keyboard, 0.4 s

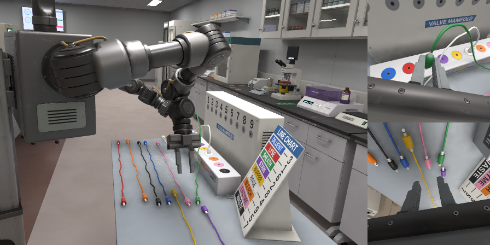R 26 409 923, 12 89 -43, 96 0 27, 32. L 19 339 1368, 87 47 -15, -22 10 -97, 15. Base. Camera 519, 1 25 97, 100 -5 0

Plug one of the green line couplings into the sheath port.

L> d35 f23 s8 k6 q6 l7 x15
